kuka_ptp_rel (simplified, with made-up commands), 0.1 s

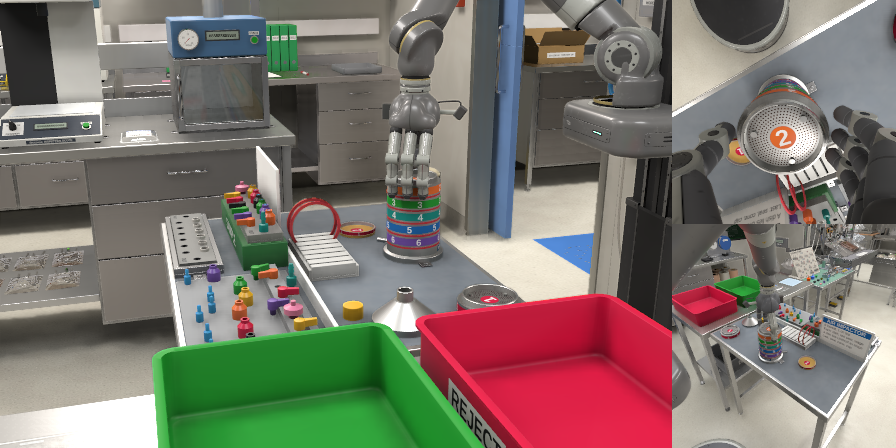R joints 42 46 63 114 -69 64 -34, 545 59 164, 0 0 -100, 43 90 0, 121, tips 0 -73 176, 30 68 178, 0 71 178, -30 68 178. Torso joints 885. Base. Camera 962 1497 539, -17 -94 -30, -98 18 -1

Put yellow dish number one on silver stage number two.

PTP_REL {A1 0.07, A2 -0.11, A3 0.10, A4 0.02, A5 0.10, A6 0.06, A7 -0.08}
GRIP(119.2)
